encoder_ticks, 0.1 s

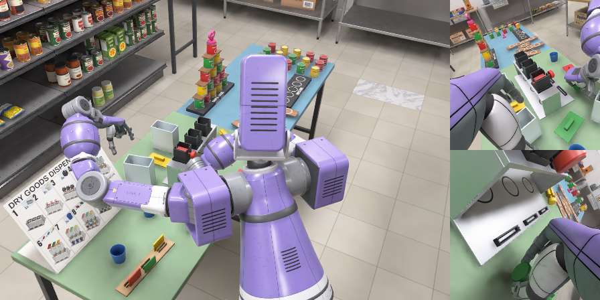R joints 113 2 -114 94 58 -101 119, 461 -1 34, -14 -27 -95, 89 -46 0, 17, tips 15 23 124, 16 67 125, 7 43 68, -10 41 60. L joints 108 60 -51 72 111 -96 -30, 521 322 310, -24 -18 -95, -60 80 0, 55, tips 15 1 124, 15 -94 125, 6 -43 74, -10 -40 66. Torso joints 389. Base. Camera -695 469 1248, 71 -32 -63, -39 -92 3
3332,2070,751,3115,2712,903,3403,17,15,23,124,16,67,125,7,43,68,-10,41,60,3280,2729,1468,2866,3316,953,1708,55,15,1,124,15,-94,125,6,-43,74,-10,-40,66,389,0,0,2048

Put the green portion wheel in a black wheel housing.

3390,2092,750,3192,2714,920,3354,2,16,40,120,17,51,121,7,43,66,-10,42,58,3283,2729,1468,2866,3316,952,1709,55,15,1,124,15,-94,125,7,-44,73,-10,-41,65,387,0,0,2048
